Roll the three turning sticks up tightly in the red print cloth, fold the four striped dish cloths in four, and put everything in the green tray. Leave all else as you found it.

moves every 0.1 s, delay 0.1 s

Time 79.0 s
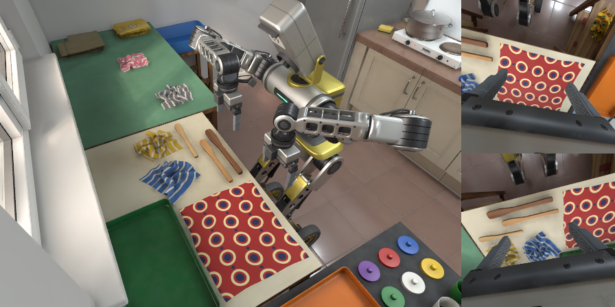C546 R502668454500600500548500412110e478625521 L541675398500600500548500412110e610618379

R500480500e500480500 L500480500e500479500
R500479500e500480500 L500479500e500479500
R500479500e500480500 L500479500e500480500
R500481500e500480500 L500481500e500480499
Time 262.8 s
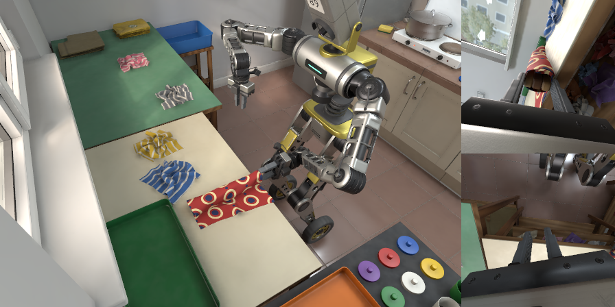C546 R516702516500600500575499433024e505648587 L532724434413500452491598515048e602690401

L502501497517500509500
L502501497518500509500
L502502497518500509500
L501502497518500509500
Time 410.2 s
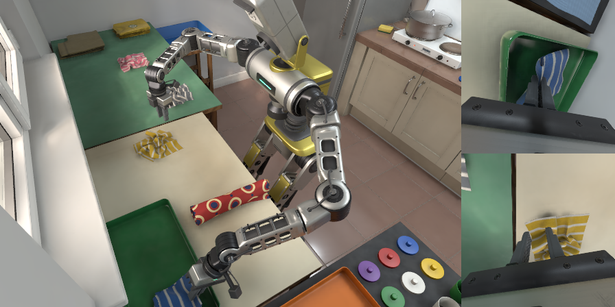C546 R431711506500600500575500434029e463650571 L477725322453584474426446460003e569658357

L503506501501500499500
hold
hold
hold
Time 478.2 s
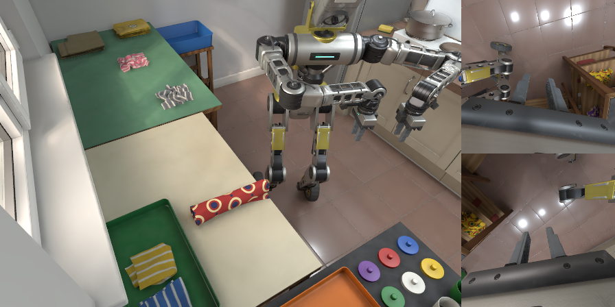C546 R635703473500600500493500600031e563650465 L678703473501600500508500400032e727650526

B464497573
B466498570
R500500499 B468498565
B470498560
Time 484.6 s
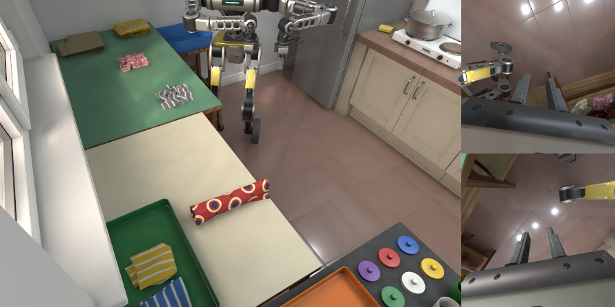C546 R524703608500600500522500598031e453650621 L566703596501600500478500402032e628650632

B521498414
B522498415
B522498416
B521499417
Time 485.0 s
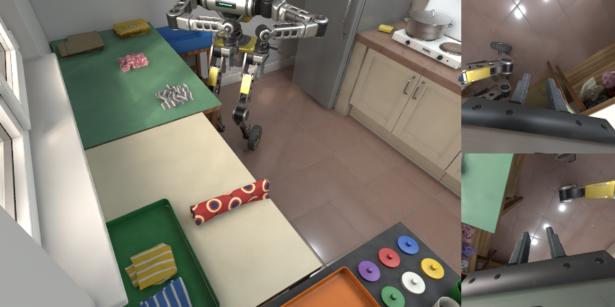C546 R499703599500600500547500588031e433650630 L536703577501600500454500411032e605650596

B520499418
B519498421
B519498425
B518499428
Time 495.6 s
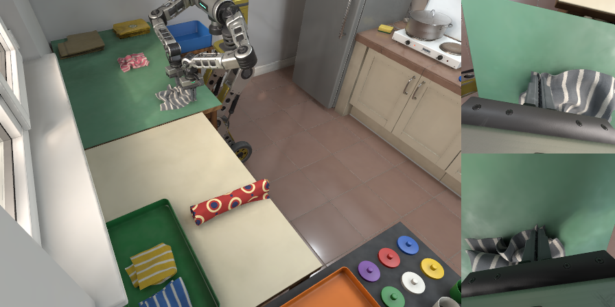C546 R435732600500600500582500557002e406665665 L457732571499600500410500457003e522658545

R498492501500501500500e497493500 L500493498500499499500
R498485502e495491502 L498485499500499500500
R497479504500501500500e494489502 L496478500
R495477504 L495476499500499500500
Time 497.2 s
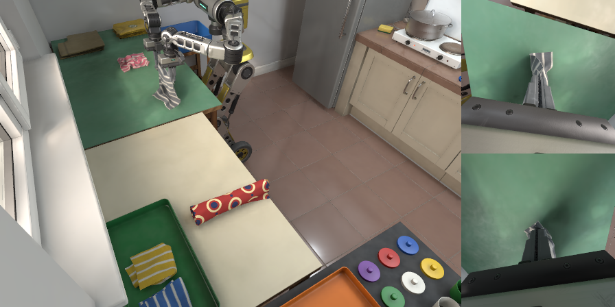C546 R408696603491599494585511551002e395644676 L432696562491599495413490452003e504650543

R468480492498501504500 L469480486498500504500
R466480491498500504500 L467480486498499504500
R464479490498500503500 L465479486498499503500
R463479489498500503500 L464479485498500503500
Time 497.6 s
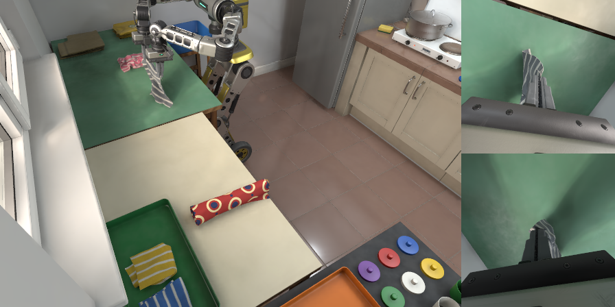C546 R394687599486599492585516550002e395639675 L419687556486599493414484452003e493648544

R463481489498500503500 L465481485498500504500
R466482489498501504500 L467483486498500504500
R468484489498501504500 L469484487498499504500
R472486490498500504500 L473486488498499503500
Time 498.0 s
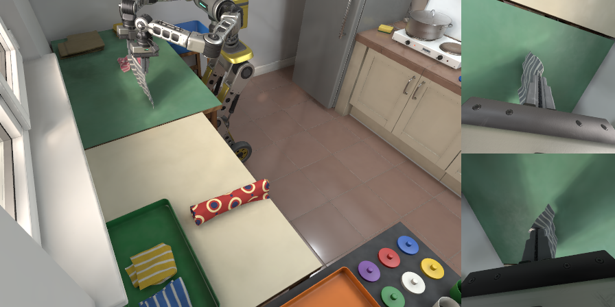C546 R379679595482598490585521549002e399635670 L404679550482598490414479452003e482645548

R476488492498500504500 L478488489497500503500
R483492495498501503500 L485492493497500504500e491493504
R489495497498501503500e503496498 L490495495498499504500e498495501
hold
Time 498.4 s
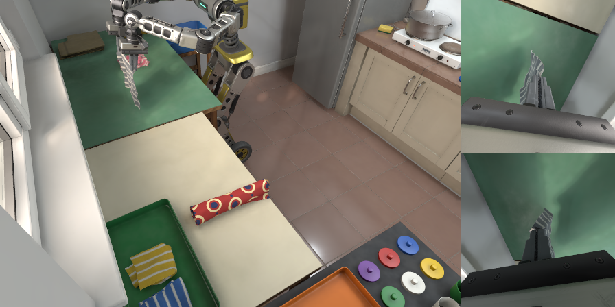C546 R370675592478597487584526548002e402633667 L395674547477596487416474453003e477642550

hold
R500501500 L500501500
hold
hold
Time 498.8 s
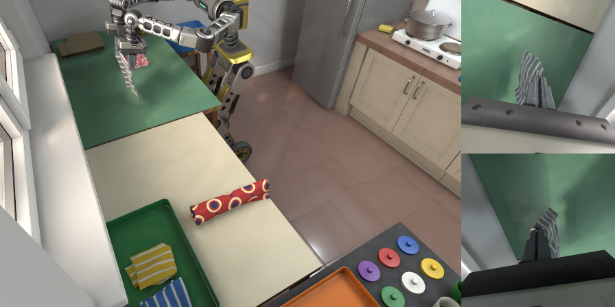C546 R369674591476596486584527547002e402633667 L394674546476596487417473452003e477642550

hold
hold
hold
hold
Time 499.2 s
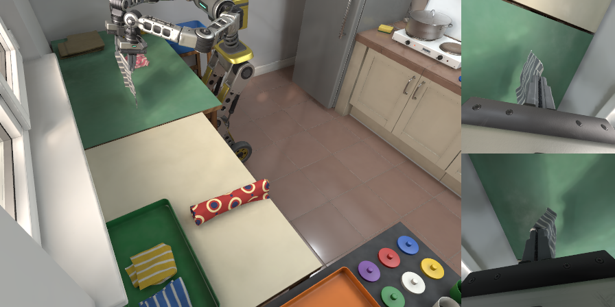C546 R369674591476596486584527547002e402633667 L394674546476596487417473452003e477642550

hold
hold
hold
hold
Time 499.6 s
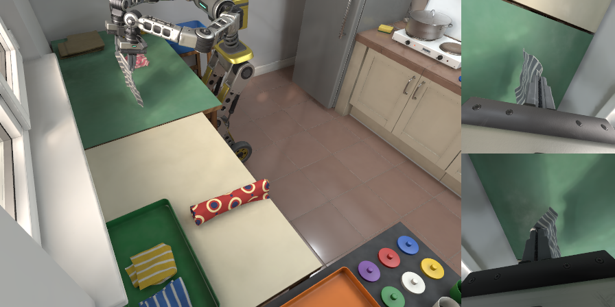C546 R369674591476596486584527547002e402633667 L394674546476596487417473452003e477642550

hold
R501507501 L502507500
R503514502 L504514502
R507517505 L508516504
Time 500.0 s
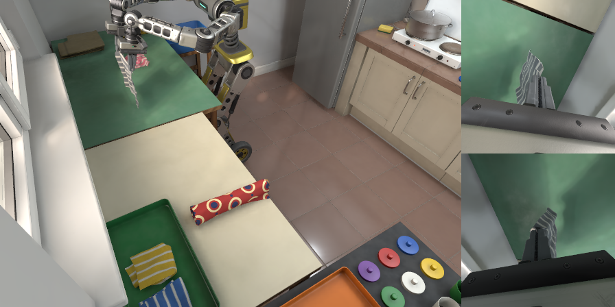C546 R369676592476596486584527547002e401634668 L395676547476596487416473452003e478643550

R512514508501500499500 L512514507500500499500
R518511511501500498500 L518511510501500498500
R521508513502500498500 L522509512501500497500
R524506514502500497500 L525506514502500497500
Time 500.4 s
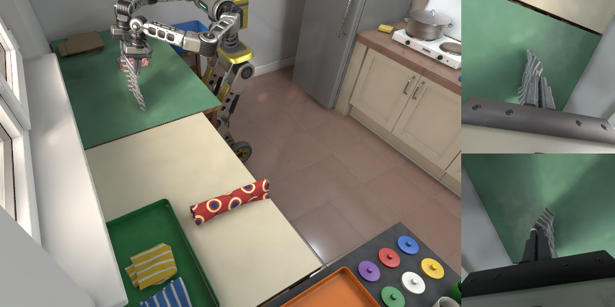C546 R375682595478597487584526547002e396637674 L401681550478597488416474452003e484646547

R526506515502500497500 L526505515502500497500
R527506516502500497500e492501513 L527506515502500497500
R527507516502500496500e493500512 L527507515502500497500
R525509515502500496500 L526510515502500496500
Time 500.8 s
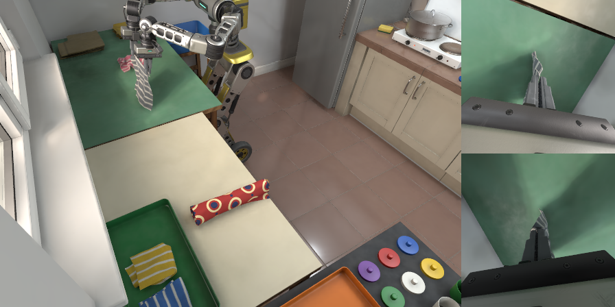C546 R386684601482598490585521548002e393638679 L412684556481598490415479452003e491648545

R524513515502500497500 L524513514502500496500
R523517514502500497500 L523517513502500497500
R522519513502500497500 L523519513502500497500
R522522513502500497500 L523522513502500497500e516503498
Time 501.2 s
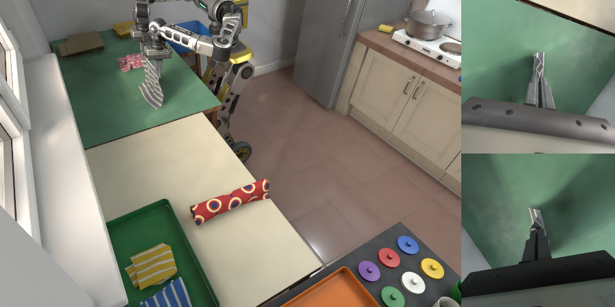C546 R397690607486599492586516549002e391642683 L422690562486599493414484451003e498651544

R522523513502500497500 L522523513502500497500
R521524513502500497500 L522523512501500497500
R521523512502500497500 L521523511501500497500
R521523512502500497500 L521524512501500497500
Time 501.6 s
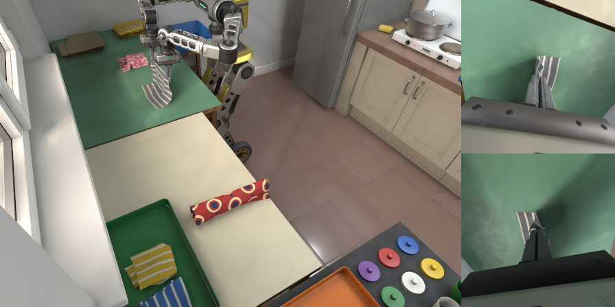C546 R406700613490599494586511549002e390648685 L432700568490599495414489451003e505653543

R521524512 L521524512502500497500
R520525512501500498500e499511504 L521525511
R520526512501500497500 L520525511501500498500
R519525512502500497500 L519525511501500498500
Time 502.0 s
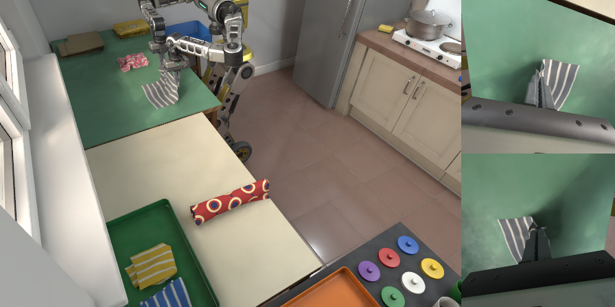C546 R415710618494600496587508549002e390653686 L441711573493600497413492451003e510656543

R518524511502500498500 L518524511501500497500
R517521510501500498500 L517522510501500497500
R515519509501500498500 L516519508501500498500
R513518508502500497500 L514517508502500498500
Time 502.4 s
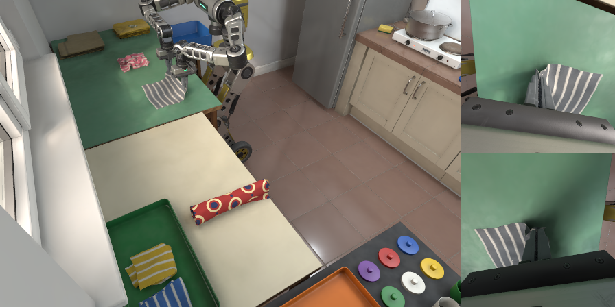C546 R423720622497600498587504549002e390659687 L448720577497600498413496451003e514658544

R512517507 L512516506502500497500
R507516504501500499500 L507517503
R502516501501500499500 L502517501
R498514500 L499514500
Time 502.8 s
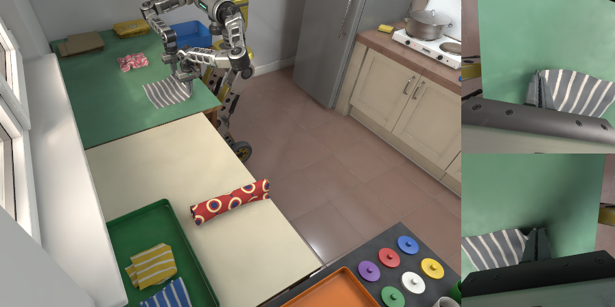C546 R427728624499600500587501549002e392663686 L452728579500600500413500451003e514660544

R498511500 L498511499
R500507501 L500507500
R502504501500500500507 L502503501500500500506
R502501501 L503501501
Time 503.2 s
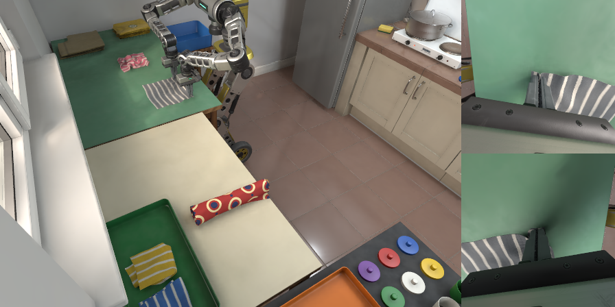C546 R427732624500600500587500549003e392665687 L452732579500600500413500451003e514662544

R503501502500500500505 L503501501500500500506
R503501502 L503501502
R503500502500500500506 L504501502500500500506
R503500502 L504501502
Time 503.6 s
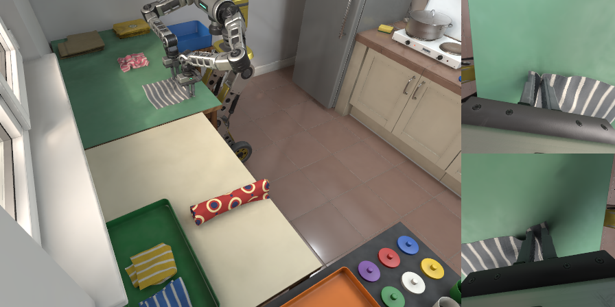C546 R428732625500600500587500549020e392665687 L453732580499600500413499451020e515661544

R503500502500500500506 L503501502500500499506
R503500502 L503501503
R503500502500500500506 L503501503500500500506
R503500501 L503501502
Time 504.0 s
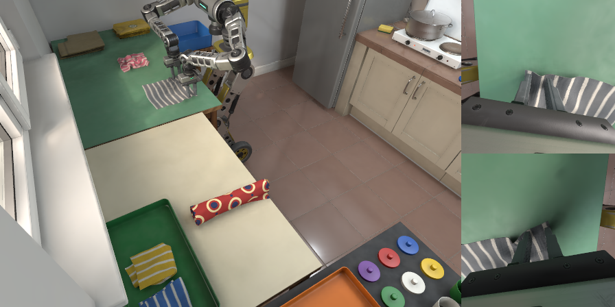C546 R429732626500600500587500549031e392666687 L455732581500600500413500450031e515661544

L503500501
R501496501 L502496501
R500490501 L501491500
R497484499 L498484498
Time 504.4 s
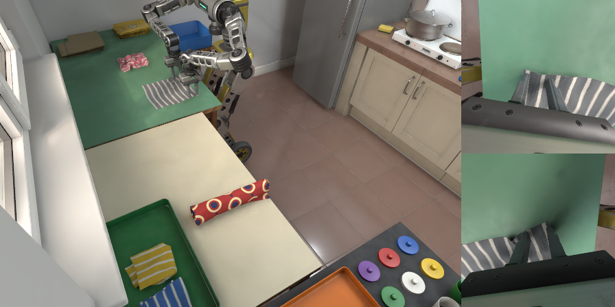C546 R430731626500600500587500549031e392665687 L456731581500600500413500450032e516661544

R494481497 L495480496
R488481494 L488480492e493491498
R480483491 L482483488
R473490487e498489499 L475491484
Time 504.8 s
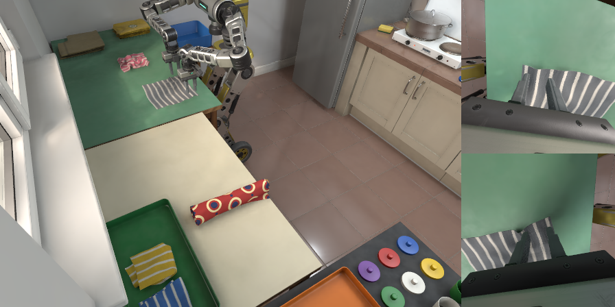C546 R426723625500600500587500549031e390660687 L452723578500600500413500450032e514657544

R470498485 L472499482
R473502486 L475502483
R479503489 L480502487
R489502494 L489501493
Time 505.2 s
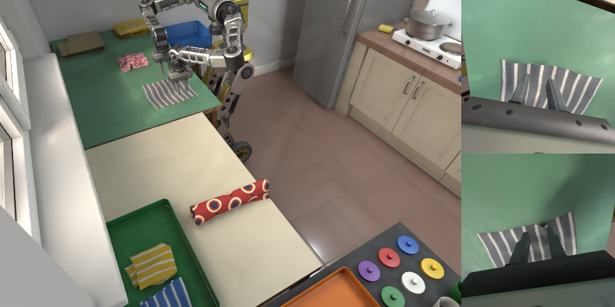C546 R414722619500600500587500549031e390659687 L441722571500600500413500450032e507659544

L496501497
R500500500
L500500500
R499501499 L500501500
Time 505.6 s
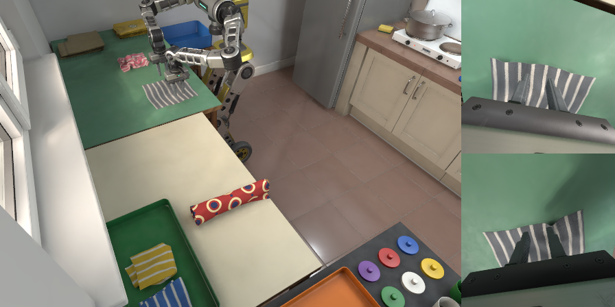C546 R412722618500600500587500549031e391659686 L439722570500600500413500451032e506659544

R498505496 L498505497
R497510492 L496511494501500500500
R496515492 L496515493
R497517495 L498517495
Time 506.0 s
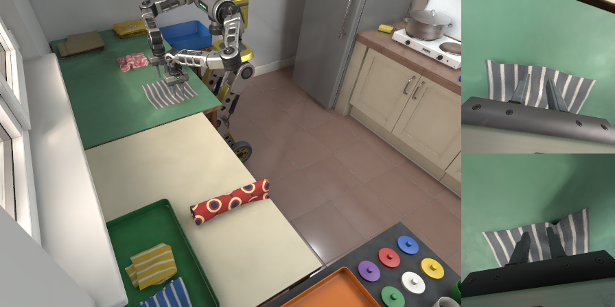C546 R411726615500600500587500549031e392661684 L438726568500600501413500450032e506660544

R498515498 L499515498
R499512499 L500512499
R500508500 L500508500
R500505500 L501505500
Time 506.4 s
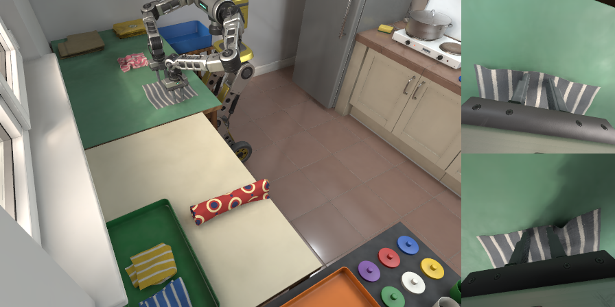C546 R411731615500600500587500549031e393664684 L438731568500600501413500451032e505662545

R500503500 L500503500
R500502500500500500497 L500502500500500500497
hold
R501502499500500500495 L501502499500500499497
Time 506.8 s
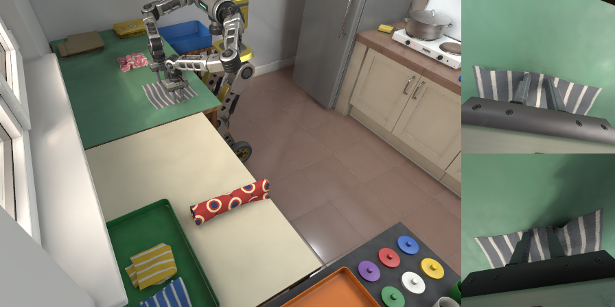C546 R411732615500600500587500549029e393664684 L438732568499600501413500451029e505662545

hold
R501502499500500500497 L501502498500500500496
R501502498
R501502498500500500496 L501502498500500500496
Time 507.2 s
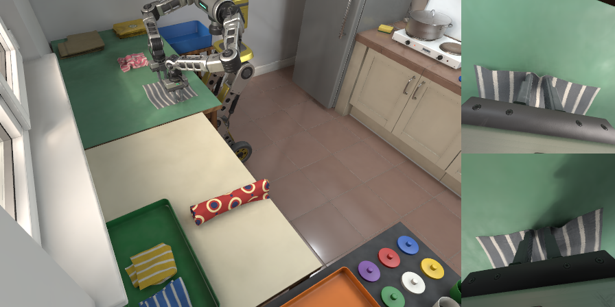C546 R411732614500600500587500549022e393664683 L438732567499600500413500451022e506662545

hold
R501502499500500500497 L502502498500500499497
hold
R501502498500500500496 L502502498500500500496
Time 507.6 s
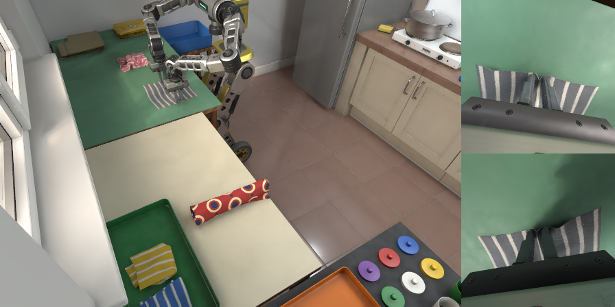C546 R411732614500600500587501549015e393664683 L438732567500600501413500451015e506662545

hold
R501502499500500500494 L501502498500500499494
R501502499500500499494 L501502498500500499494
L501502498
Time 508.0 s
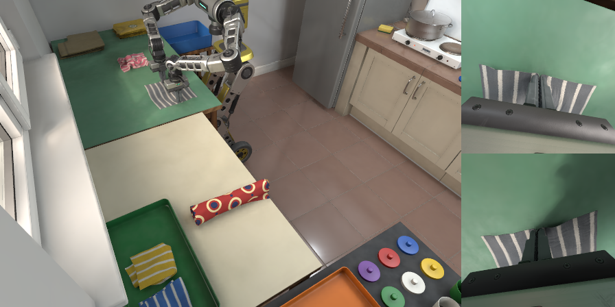C546 R411732613500600500587500549003e394664682 L439732566500600501413500451002e506662545

R501502498 L501502498
L501502498
hold
hold
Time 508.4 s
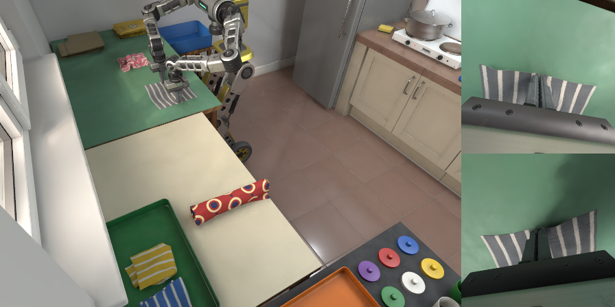C546 R412732613500600500587500549003e394664682 L439732566500600501413500451002e506662544

L501502499
hold
R500500500 L501501499
R499493499500500501500 L499494498499500501500
R497484498499500503500 L497485498498500502500
R495473497498500503500e495482501 L495473497498500503500
R493467496498500503500 L493467496499500503500
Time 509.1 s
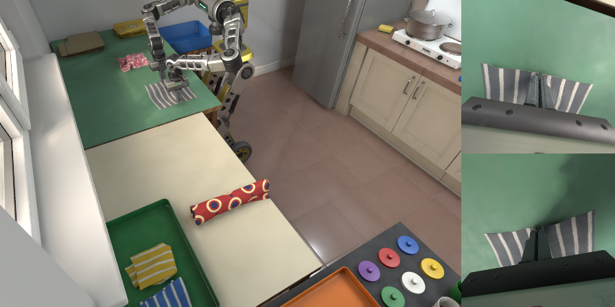C546 R411727612498600499587503549003e393660682 L438727565498600499413498451002e507660544

R491467495498500503500 L489466494498500504500
R487469493498500504500 L486469492497500504500
R482471490498500505500 L482471490497500505500
R478472486497500506500 L478472487497500506500e491489499
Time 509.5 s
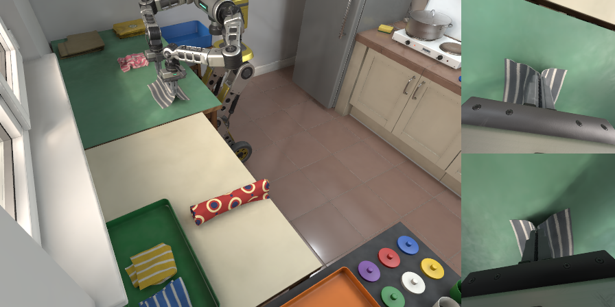C546 R406713610492600496587509549003e392653682 L433713562492600496413491451002e506656543

R475475485497500506500 L475475485497500506500
R473479485496500506500 L473480484497500505500
R471486483497500505500 L471486483497500505500
R469491482497500504500 L469491483497500505500
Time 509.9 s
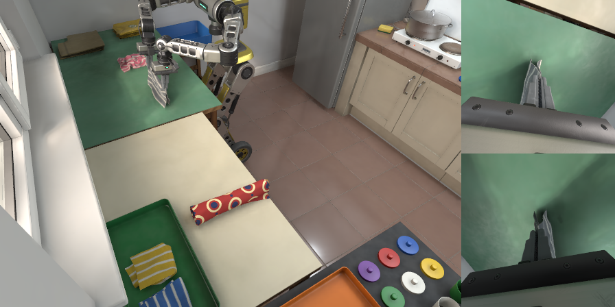C546 R395703604484598491586519548003e393648679 L422703556484598492414482452002e500654544

R468494481498500504500 L468494482497500504500
R468495482498500504500e507493487 L468495482498500503500
R474497485498500504500e506495489 L474496484498500504500
R482498489498500504500 L482498489498500504500
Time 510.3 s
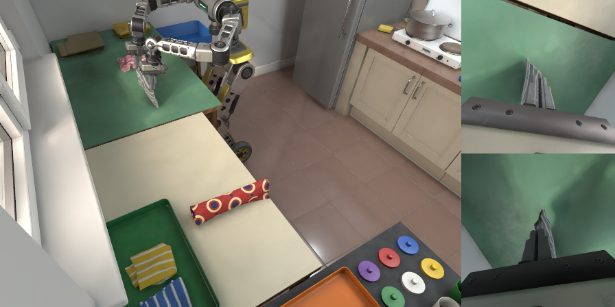C546 R382701596479597488584524548003e396646674 L409701549479597488415476452002e491654545

R491499494 L491499494
R497499498499500501500 L497499498499500501500
L500500500
hold
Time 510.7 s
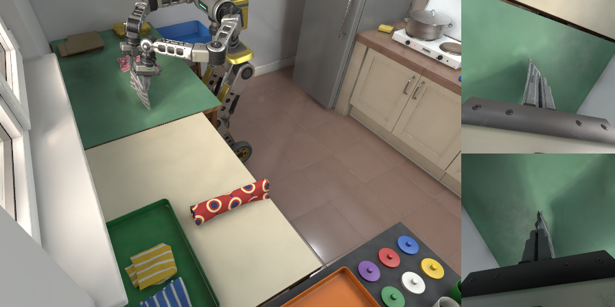C546 R378700594476596487584527547003e396646673 L405700546476596487416472453002e490654546

hold
hold
hold
hold
